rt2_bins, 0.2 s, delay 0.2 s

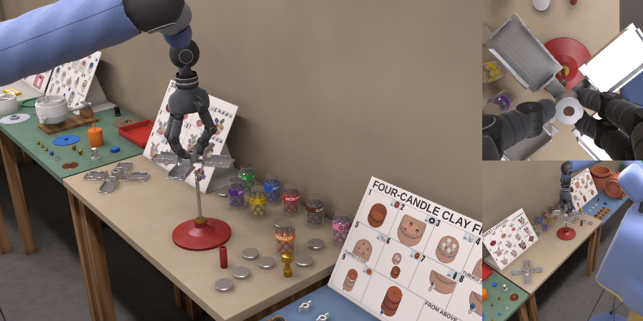R 716 -259 263, 0 0 -100, -99 13 0, 21, tips 0 -18 176, 15 25 178, -15 25 177. Base. Camera -5 -1582 899, 50 76 -41, 82 -57 -5

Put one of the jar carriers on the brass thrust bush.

0 130 124 113 129 129 128 246 128 128 128 128 128 128 128 128 128 128 128 128
